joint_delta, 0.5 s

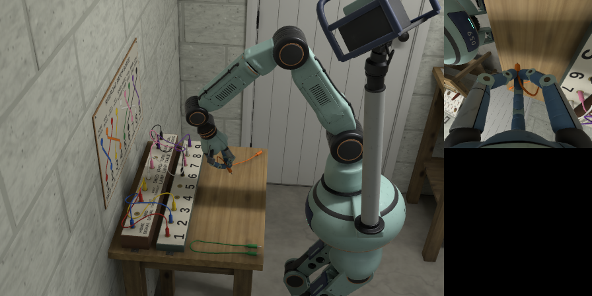R joints -5 20 107 -10 68 41, 359 -7 137, -37 -18 -91, 82 -53 -23, 2, tips 0 -11 147, 8 5 146, -6 5 146. Torso joints 275. Base. Camera 253 1469 1239, 7 -82 -57, -100 -9 2

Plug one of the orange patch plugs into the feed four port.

R463572337553414863498t500506497i495496497m503497498 B500500500
